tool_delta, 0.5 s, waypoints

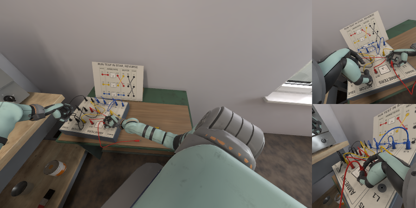R -297 592 333, -87 39 -30, -33 0 94, 1, tips 16 30 90, 17 49 91, 5 37 53. L -403 459 299, 38 93 1, 4 0 -100, 11, tips 14 -22 90, 14 -57 92, 6 -36 62. Base. Head -46 46. Camera 698, 4 75 66, 100 -5 0

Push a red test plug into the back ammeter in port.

R492500503500500500499t502518489i502483488m500500500 L500499500500500500499t500500500i500500500m500500500 B500500500 E500500
